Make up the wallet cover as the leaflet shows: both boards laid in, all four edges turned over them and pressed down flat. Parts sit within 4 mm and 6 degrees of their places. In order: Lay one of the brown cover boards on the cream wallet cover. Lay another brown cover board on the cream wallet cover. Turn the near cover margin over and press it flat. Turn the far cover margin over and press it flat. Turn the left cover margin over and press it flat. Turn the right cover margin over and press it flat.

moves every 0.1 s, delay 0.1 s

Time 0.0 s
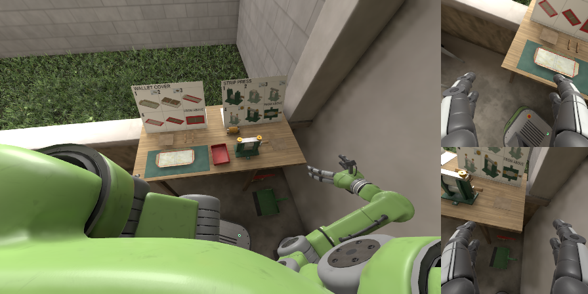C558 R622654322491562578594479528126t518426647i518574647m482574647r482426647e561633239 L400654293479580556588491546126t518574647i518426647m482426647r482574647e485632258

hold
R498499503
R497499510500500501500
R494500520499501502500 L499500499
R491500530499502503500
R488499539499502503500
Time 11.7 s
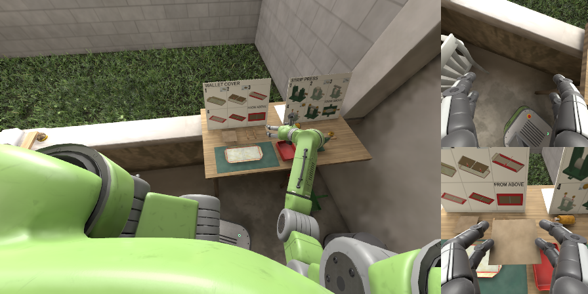C559 R578656376488566574599500516085t518449647i518550647m482546647r482453647e563631258 L401654293479580556588491546126t518574647i518426647m482426647r482574647e485632258

hold
hold
R495504497
R489510495
R482518493
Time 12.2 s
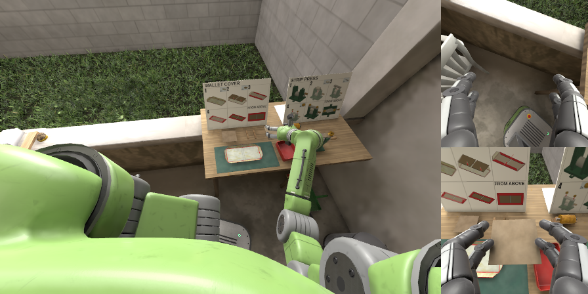C559 R575658375488566574599500516085t518449647i518550647m482546647r482453647e561631256 L400654293479580556588492546126t518574647i518426647m482426647r482574647e485632257

R475525491500501500500
R470531489
R467535487
R467535487500501500500
R469534488
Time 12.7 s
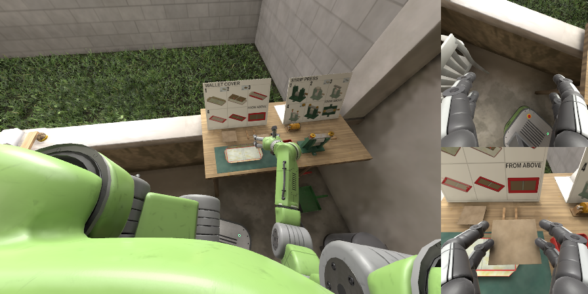C559 R560675370489566574599500514085t518449647i518550647m482545647r482453647e556636247 L400654293479580556588492546126t518574647i518426647m482426647r482574647e485632258

R473530489
R480524492500500500500
R487518495
R493512497
R497505498
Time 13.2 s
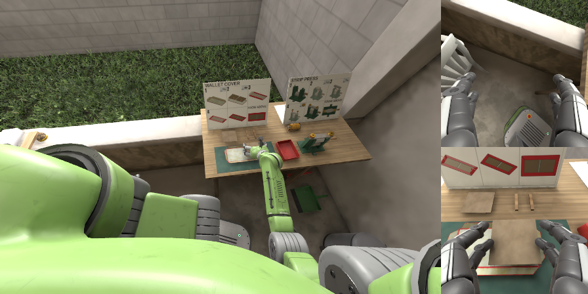C559 R550688366490567574599500514085t518449647i518550647m482545647r482453647e555638243 L401654293479580556588491546126t518574647i518426647m482426647r482574647e485632258

hold
hold
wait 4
R502504499
R503509498500501500500
R503512497
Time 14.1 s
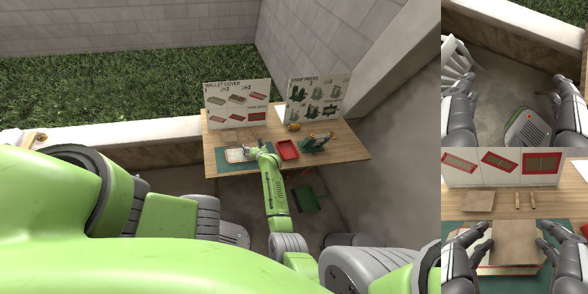C559 R550690366490567574599500514085t518449647i518550647m482545647r482453647e555638243 L401654293479580556588491546126t518574647i518426647m482426647r482574647e485632258

R503511498
R502510498
R501508499
R501506499
R500503499
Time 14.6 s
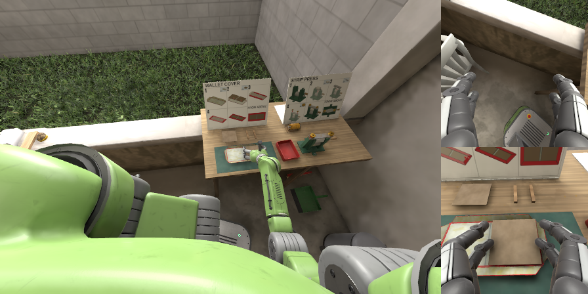C559 R551695365490567574599500513085t518449647i518550647m482545647r482453647e555639243 L400654293479580556588491546126t518574647i518426647m482426647r482574647e485632258

R500501499
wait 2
Rm500492500r500508500
Rm500497500r500503500
Rm500501500r500499500
Ri500499500
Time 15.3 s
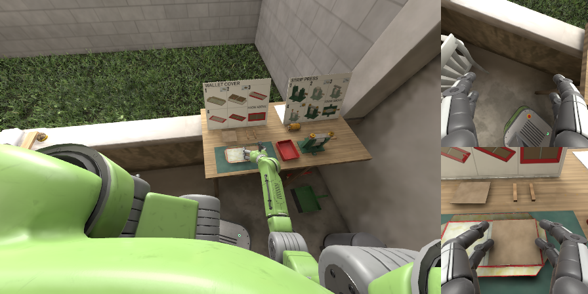C559 R551696365490567574599500513085t518449647i518550647m482546647r482453647e555639243 L400654293479580556588491546126t518574647i518426647m482426647r482574647e485632258

hold
Rm500503500r500499500
Rt500501500r500498500
hold
R500495499m500502499
R500488499r500499499
R499479500
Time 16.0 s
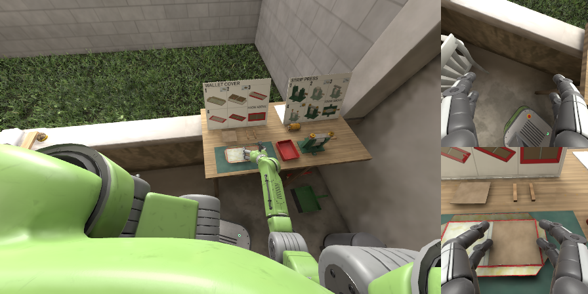C559 R551695365490567574599500513083t518450647i518550647m482549647r482451647e555639243 L400654293479580556588491546126t518574647i518426647m482426647r482574647e485632257

R497474502
R487477511
R475484521501500500500
R467491529
R463497531501500500500
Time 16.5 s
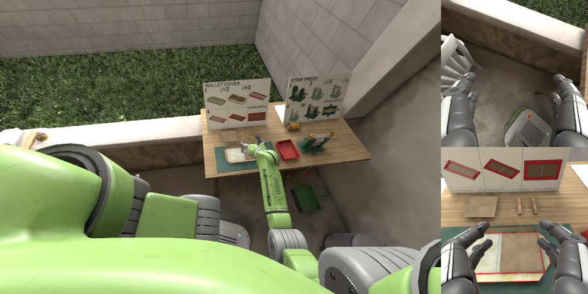C558 R544684372490566575599500513083t518450647i518550647m482550647r482451646e554637251 L400654293479580556588491546126t518574647i518426647m482426647r482574647e485632258

R462499532502501501500
R462499532502501501500
R464499530502500500500
R467500527502500500500
R472502522
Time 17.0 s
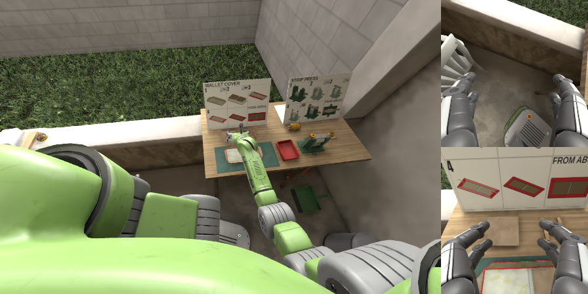C559 R523684389491564576599500512083t518450647i518550647m482550647r482451646e546632269 L401654293479580556588491546126t518574647i518426647m482426647r482574647e485632257

R478504517
R486505511
R492504506501500500500
R496502502
hold
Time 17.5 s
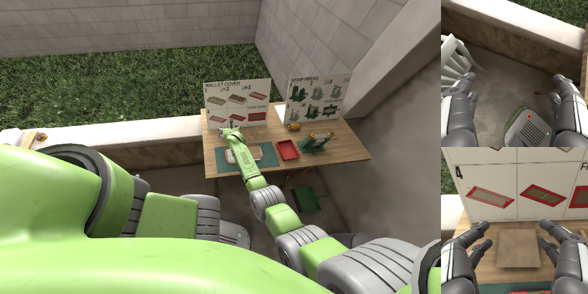C559 R514686397491563577599500512083t518450647i518550647m482550647r482451646e542629276 L401654293479580556588491546126t518574647i518426647m482426647r482574647e485632257

hold
hold
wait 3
R502500499
hold
hold
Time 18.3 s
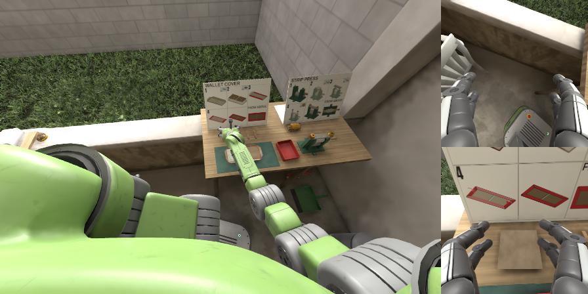C559 R514686397491563577599500512083t518450647i518550647m482550647r482451646e542629277 L401654293479580556588491546126t518574647i518426647m482426647r482574647e485632257

hold
R502504498t500499500i500501500m500501500r500499500
R505510496
R506513496501501501500
R506513496
R505512497
